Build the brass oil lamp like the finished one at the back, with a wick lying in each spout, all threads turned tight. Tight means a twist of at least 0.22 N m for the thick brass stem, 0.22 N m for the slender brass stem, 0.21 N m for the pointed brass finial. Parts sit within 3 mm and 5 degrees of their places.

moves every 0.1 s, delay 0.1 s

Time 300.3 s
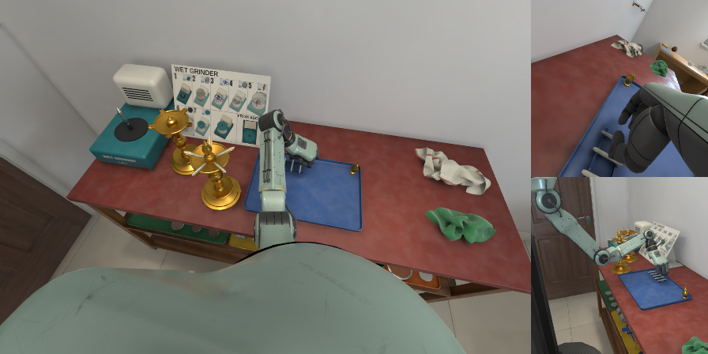C556 R537687394502599512598500481005t522539629i524574630m508552590r487548580e506645304 E528557

hold
hold
hold
hold
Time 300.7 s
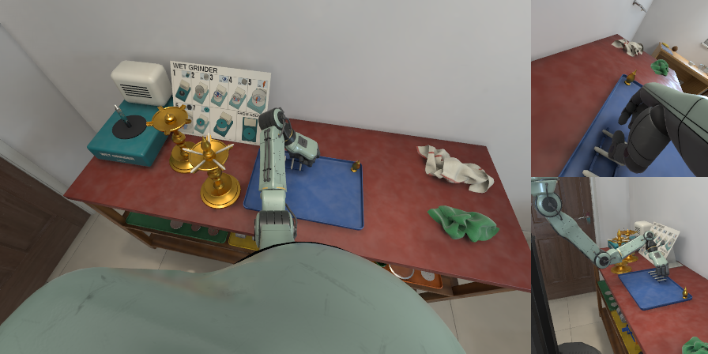C556 R538686394502599512598500481005t522539629i524574630m508552590r487548580e506646305 E528557

R499505500500502500500
R499509500500503500500
R499511501500503500500
R500512501
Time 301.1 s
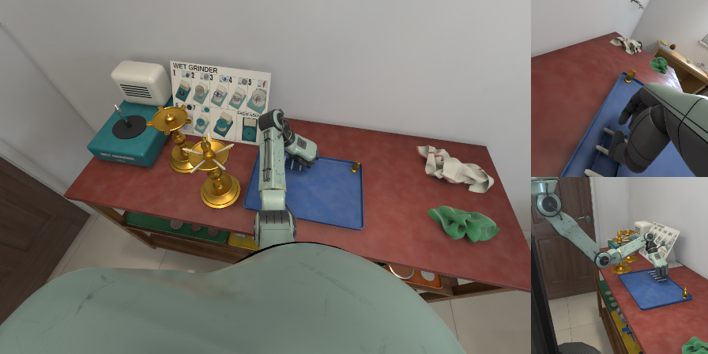C556 R537688394503599512598500478005t522539629i524574630m508552590r487548580e506646305 E528557

R500511500
R500510500
R500508500
R500506500
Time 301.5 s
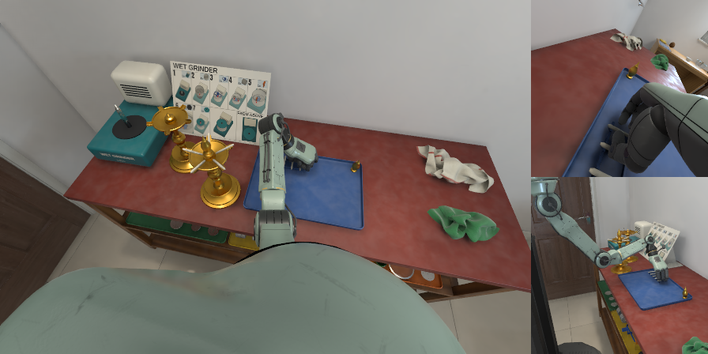C556 R537693394503599512597500477005t522539629i524574630m508552590r487548580e506646305 E528557

hold
hold
Rt500502500i500498500
Rt500505500i501495500
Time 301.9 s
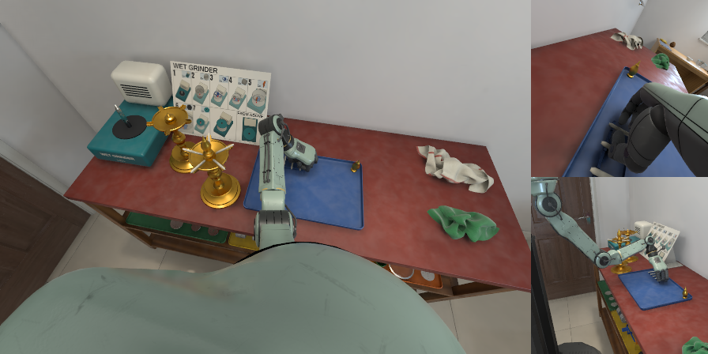C556 R537694395503599512597500477005t522539629i524573630m508552590r487548580e506646305 E528557

hold
Rt500504500i501495500
Rt500503500i500495500
Rt500503500i500495500
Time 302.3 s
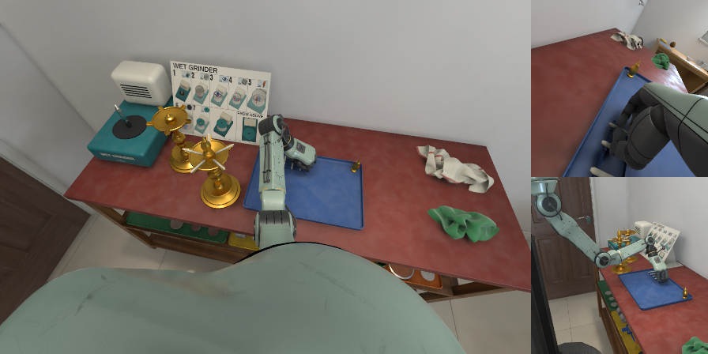C556 R537694394503599512597500477000t523544629i525568631m508552590r487548580e506646305 E528557

Ri500495500
Rt499500500i500499500
Rt500501499i500498499m500500499r500500499
Rt500503498i501497498m500500496r500500496
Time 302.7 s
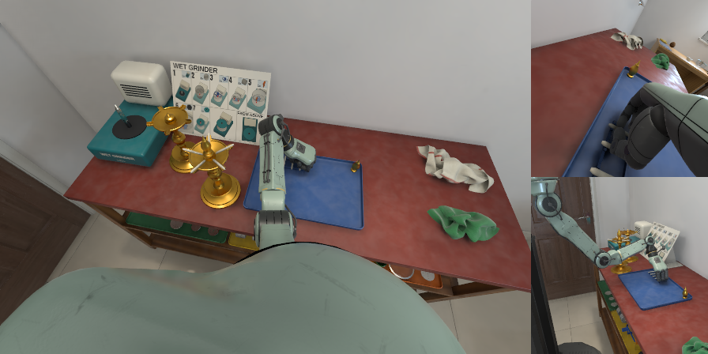C556 R537694394503599512597500477000t522545629i525565631m508552590r487548580e506646305 E528557

Ri501497498
R500497500i501496498m500500496r500500496
R500493500m500500496r500500496
R500490500m500500496
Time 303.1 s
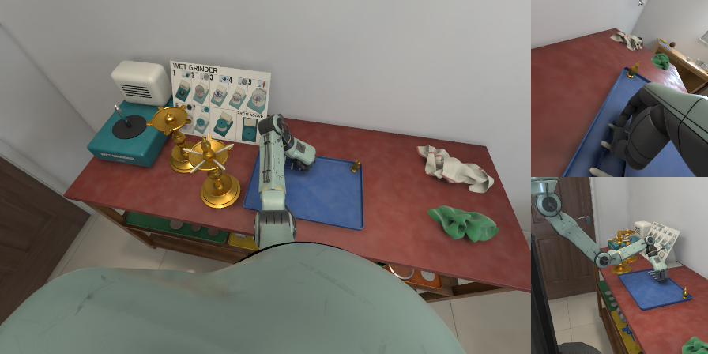C556 R537693394503599512597500477000t522545628i525565631m508552585r487548575e506646305 E528557

R500488500m500500496r500500497
R500486500m500500496r500501497
R500486500
R500491500t501504498m500501497r500501498
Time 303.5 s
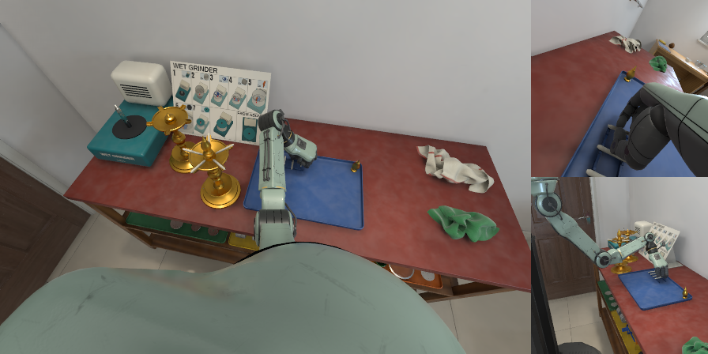C556 R537688394503599512597500477000t522545628i525564631m508552580r487549571e506646305 E528557

R500497500r500501498
hold
hold
R496492501500497500500
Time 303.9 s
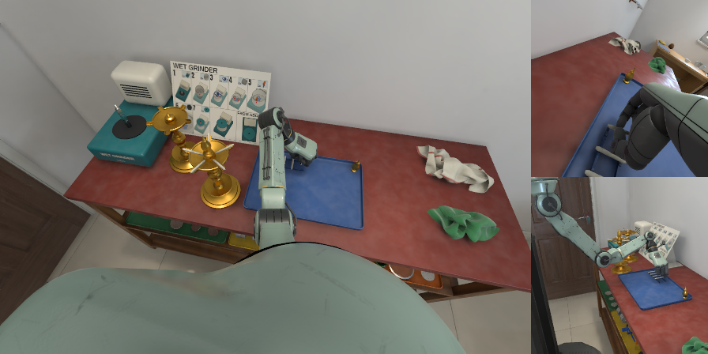C556 R537686394503599512597500477000t522545628i525564631m508553578r487550569e506645306 E528557

R492482501501494500500
R488474501502491500500
R485470502502489499500
R481463503502487499500
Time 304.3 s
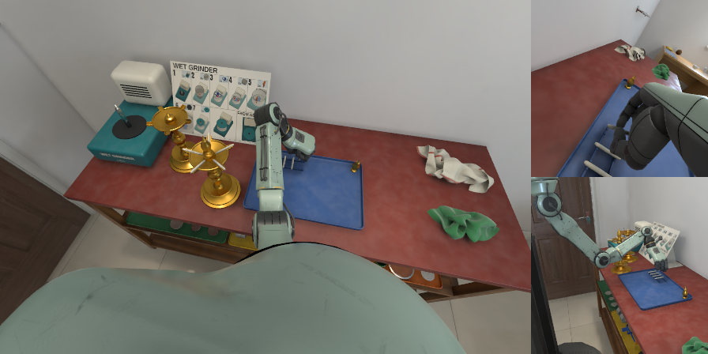C556 R533677395502599514599500488000t522545628i525564631m508553578r487550569e504646305 E528557

R478458504503485500500
R475456505503484500500
R472457506503484500500
R470458508503485501500
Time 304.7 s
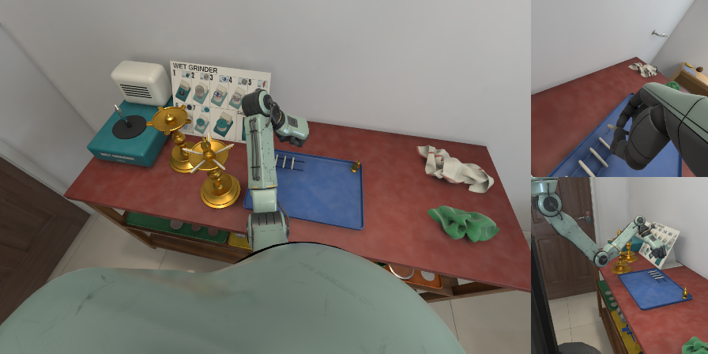C556 R523659397499598519599499511000t523545628i525564631m508553578r487550569e501646304 E528557

R468460509502485501500
R465463510502486501500
R462466511502487501500
R459469511502488501500
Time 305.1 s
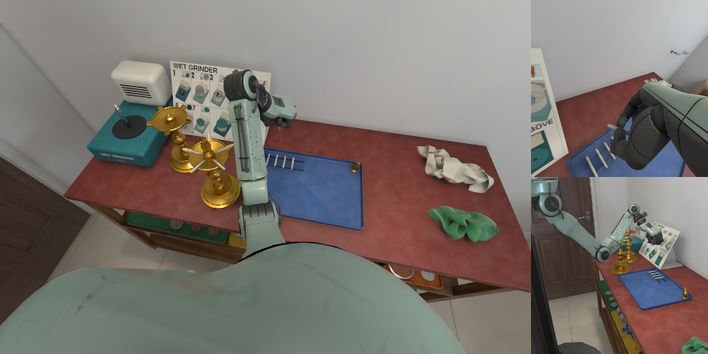C556 R505639402493597521594499535000t523545628i525564631m508553578r487550569e494641311 E528557

R457473511502488501500
R455477511502489502500
R453480511502490502500
R451483511502491501500
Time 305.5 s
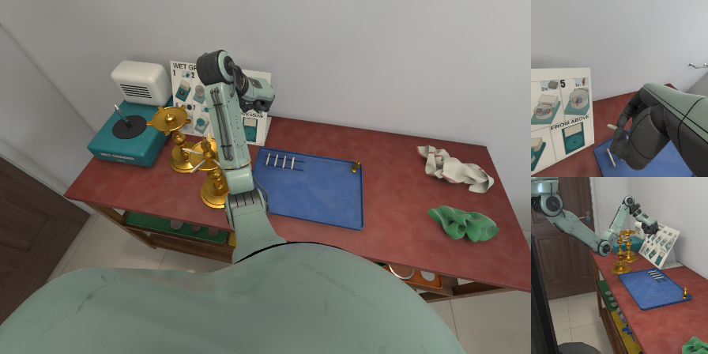C556 R485629407487597522586500550000t523545628i525564631m508553578r487550569e485634316 E528557

R451486510502492501500
R450489509501493501500
R449492508501494501500
R448494507501495501500
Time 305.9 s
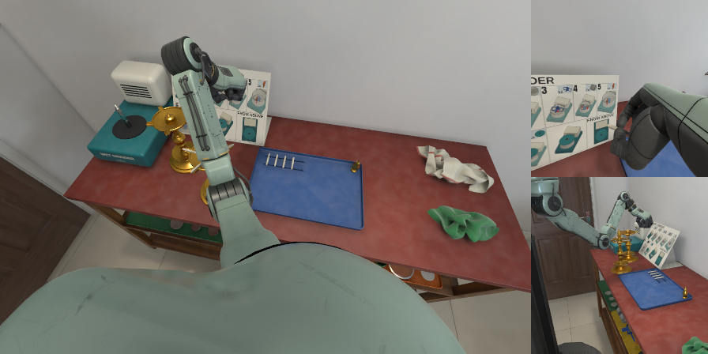C556 R465624411485596522581499558000t523545628i525564631m508553578r487550569e477629318 E528557

R448497506501496501500
R448500504501497501500
R448502503501497501500
R448504503501497501500
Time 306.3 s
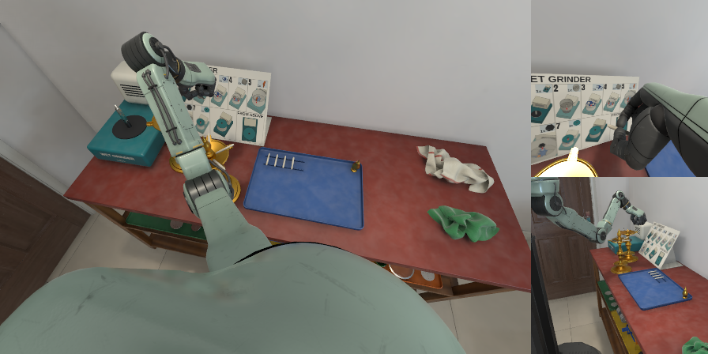C556 R438623413483596522577499563000t523545628i525564631m508553578r487550569e463620318 E528557

R448507503
R452510502500499501500
R457513501
R464515501501499501500
